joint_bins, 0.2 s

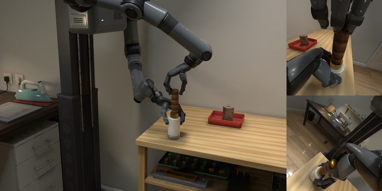R joints 85 10 -123 43 -42 89 17, 477 -5 225, 0 -1 -100, -95 -32 0, 30, tips 17 23 124, 26 70 125, 6 70 125, -15 71 121. L joints -2 12 -53 73 -59 -41 148, 473 -5 82, 43 -51 -74, -77 -64 0, 48, tips 17 -16 123, 26 -79 125, 6 -81 125, -15 -73 121. Torso joints 913. Base. Camera 1063 -1261 601, -50 82 -28, 86 52 0

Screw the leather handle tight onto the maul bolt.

128 129 129 129 129 127 131 60 128 130 128 128 126 128 128 126 128 128 127 128 128 128 128 128 128 128 128 87 128 128 128 128 128 128 128 128 128 128 128 128 128 128 128 128
